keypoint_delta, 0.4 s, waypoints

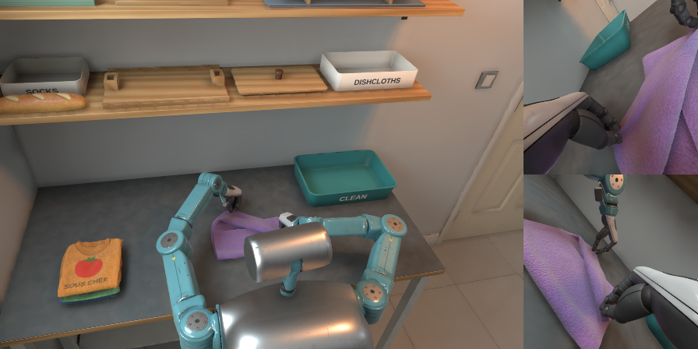R 157 1103 979, -5 98 20, -45 -20 87, 0, tips 13 42 124, 21 45 124, 4 53 127. L -42 1133 1124, -1 100 0, -68 0 -73, 0, tips 15 -39 125, 23 -53 126, 3 -53 126. Base. Camera 1950, 4 64 77, 100 -7 0

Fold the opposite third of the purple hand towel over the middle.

R498480515501502494497500502t506535480i497480489m501484491 L488487497506499500503499502t501477491i498513494m501507497 B500500500
